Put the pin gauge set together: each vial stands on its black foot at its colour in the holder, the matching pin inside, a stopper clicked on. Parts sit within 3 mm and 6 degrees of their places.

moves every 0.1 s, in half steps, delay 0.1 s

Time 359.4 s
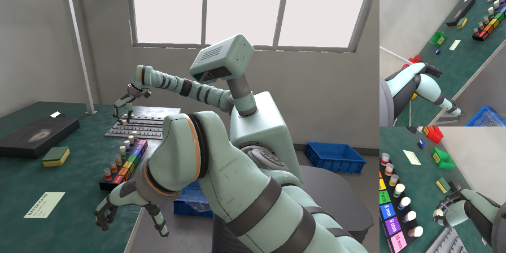C526 R435589441500600500405500469014t513527604i520553605m505553605e497570506 L479575310500600500598500480080t513510603i518411604m503410605e556570272

R514516375498474501500
R512526389498476501500
R508538414498482501500
R506540448498488501500
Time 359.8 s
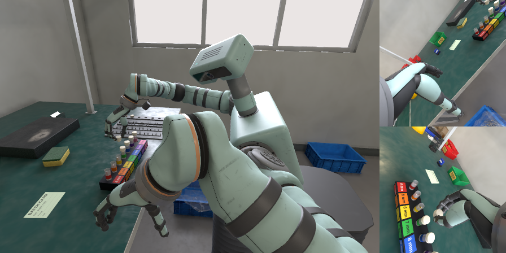C526 R437593414500600501413501451014t513527604i520553605m505553605e488572489 L479575310500600500598500480080t513510603i518411604m503410605e556569272

R504530479
R503518498
hold
hold
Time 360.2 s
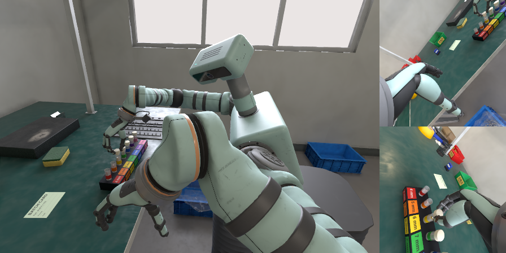C526 R438600406500600500416500446014t513527604i520553605m505553605e486577485 L479575310500600500598500480080t513510603i518411604m503410605e556569272

hold
hold
hold
R501498504
hold
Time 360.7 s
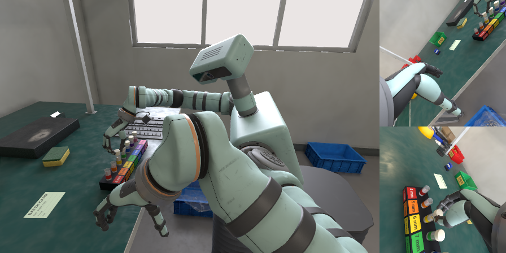C526 R438600406500600500415500447014t513527604i520553605m505553605e486577485 L479575310500600500598500480080t513510603i518411604m503410605e556570272

R502496503
hold
hold
R504498502497500502500
R507500502496500505500
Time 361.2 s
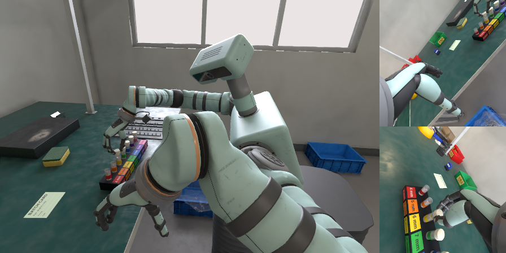C526 R438600407500600500415500447014t513527604i520553605m505553605e486577485 L479575310500600500598500480080t513510603i518411604m503410605e556570272

hold
R504498502498500501500t500512496m500492496
hold
hold
